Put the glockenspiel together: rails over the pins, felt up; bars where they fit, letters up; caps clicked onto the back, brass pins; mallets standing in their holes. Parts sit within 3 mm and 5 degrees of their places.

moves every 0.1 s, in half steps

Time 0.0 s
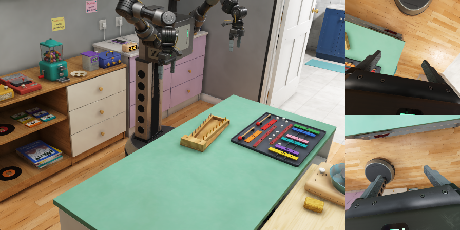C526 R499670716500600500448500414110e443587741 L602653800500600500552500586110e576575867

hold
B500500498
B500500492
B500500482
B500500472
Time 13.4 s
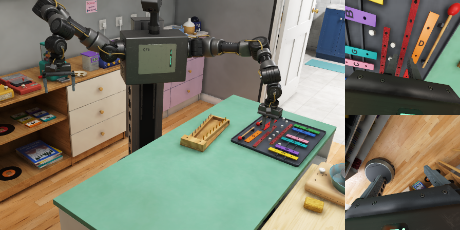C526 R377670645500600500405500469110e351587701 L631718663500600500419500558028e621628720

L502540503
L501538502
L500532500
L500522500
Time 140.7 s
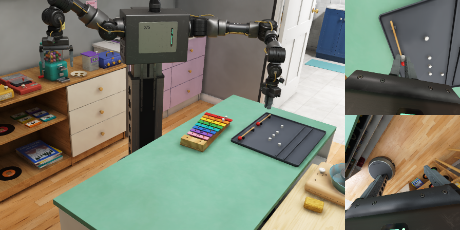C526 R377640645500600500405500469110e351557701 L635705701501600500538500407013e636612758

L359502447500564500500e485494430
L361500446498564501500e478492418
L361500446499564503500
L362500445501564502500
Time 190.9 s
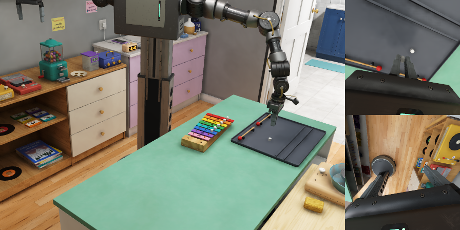C526 R327605714500600500403500523110e333521775 L635708662500600499450499413013e621591699

L391462475
L380484472
L375498470
L377500471
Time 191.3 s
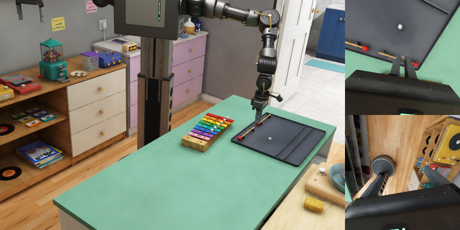C526 R327606714500600500403500523110e333521775 L613705657500600500450500413013e621589699

L376500472
L378500473e470510443
L376498472e465510439
L376498472
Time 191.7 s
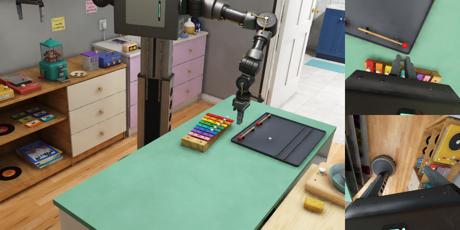C526 R327605714500600500403500523110e333521775 L589705651500600499450499413013e616591689

L377500474
L378500473
L378500473
L384502474
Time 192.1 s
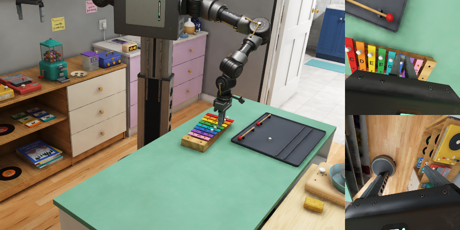C526 R327605714500600500403500523110e333521775 L566705646500600500450500413013e606596676

L408520481
L437538487
L468544493
L489536497
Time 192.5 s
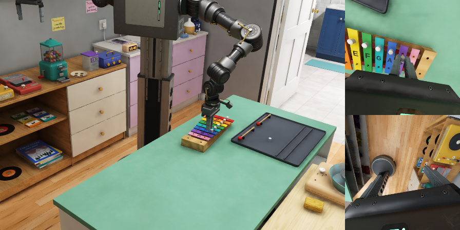C526 R326606714500600500403500523110e333521775 L554711644500600500450500413013e596602668

L502520499
L503510501
hold
hold
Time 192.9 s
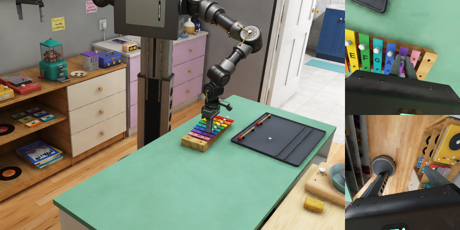C526 R327605714500600500403500523110e333521775 L555713644500600500450500413013e595604668

hold
hold
hold
L500502500
L498504501
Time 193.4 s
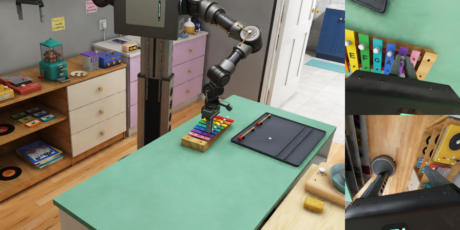C526 R327605714500600500403500523110e333521775 L555713644500600500450500413013e595604667

L498508501
L498510501
L500512500
L500512500
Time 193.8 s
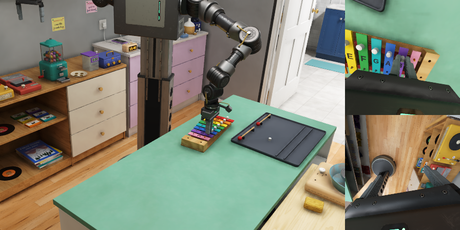C526 R327606714500600500403500523110e333521775 L554715644500600500450500413013e594605667

L501514502
L500514500
L500514500499500498500
L500514500e490504494
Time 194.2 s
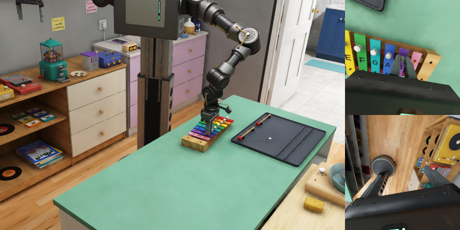C526 R326605715500600500403500523110e333521775 L554717644500600499450500413013e594606667

L500514500
hold
L500504500
L500496500
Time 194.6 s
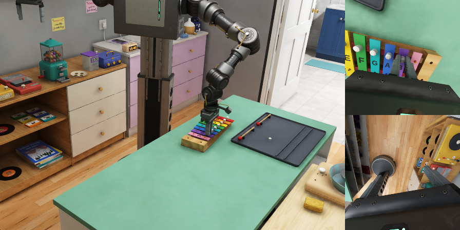C526 R326606715500600500403500523110e333521775 L554718644500600499450500413013e593606667

L500492500
L500490500
hold
hold
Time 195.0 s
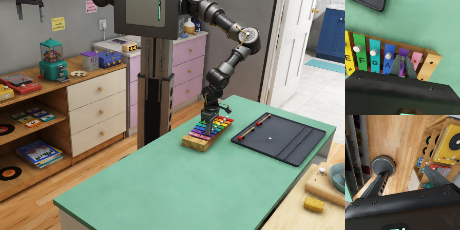C526 R327605714500600500403500523110e333521775 L554717644500600500450500413013e593605667

hold
hold
hold
L500494500500500500510
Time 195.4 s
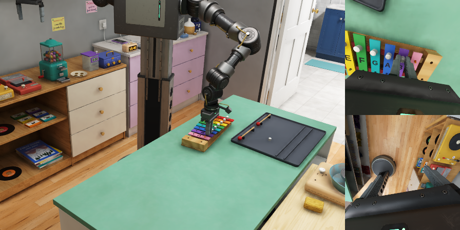C526 R327605714500600500403500523110e333521775 L554717644500600500450500413013e593605667

L500494500500500500509
hold
hold
hold
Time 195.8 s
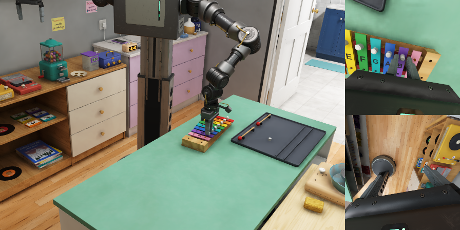C526 R326606714500600500403500523110e333521775 L554716644500600500450500413022e593605667

hold
hold
hold
hold
L500480500
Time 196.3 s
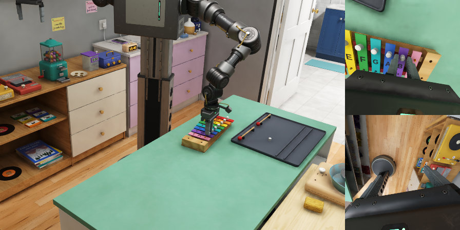C526 R327606714500600500403500523110e333521775 L554716644500600500450500413022e593605667

L507462500500500500506
L534446503
L565446509
L598462513
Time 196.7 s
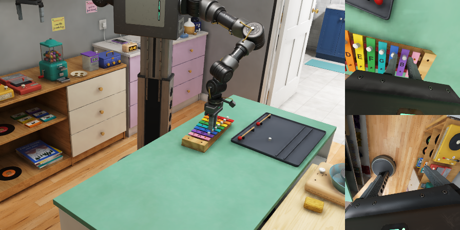C526 R326606714500600500403500523110e333521775 L560708644501600500450500413028e600599671

L615482515
L625496516
L622500515
L622500515
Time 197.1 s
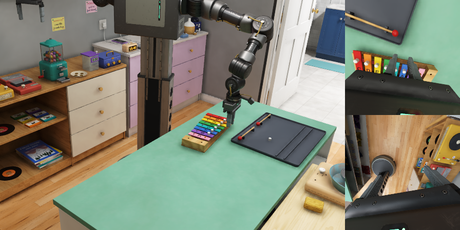C526 R327605714500600500403500523110e333521775 L583705647500600500450500413028e611594683

L622500515
L622498515
L620500516500498500500
L619500515
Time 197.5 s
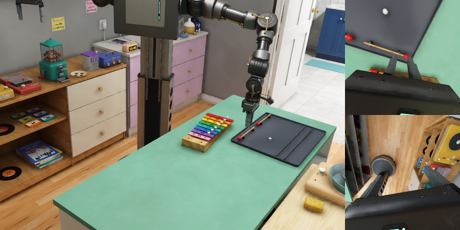C526 R327606714500600500403500523110e333521775 L606705650500600500450500413028e617592692

L621502514
L619508515e506498510
L606520513
L577540509
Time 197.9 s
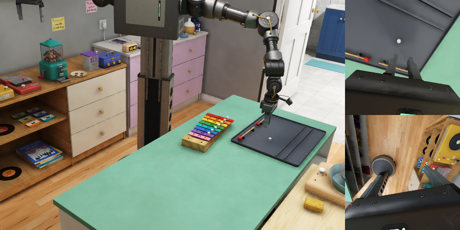C526 R327606714500600500403500523110e333521775 L629707653500600500451500413028e619592694

L540558505
L514556501
L503540501
L500518500
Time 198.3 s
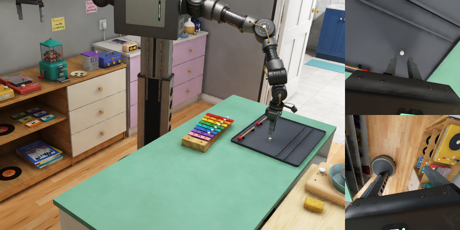C526 R327605714500600500403500523110e333521775 L634717653500600500451500413028e615599690

L498508501
hold
hold
hold
